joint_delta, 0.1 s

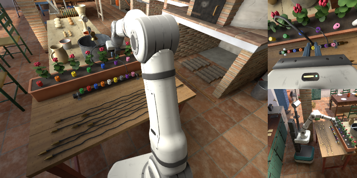R joints -6 26 84 9 41 -8, 731 89 1039, 47 15 -87, 17 -98 -8, 13. Torso joints 413. Base. Camera 2 131 1446, 68 -16 -71, -23 -97 0

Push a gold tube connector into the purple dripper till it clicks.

R518562458512430419487 B500500500
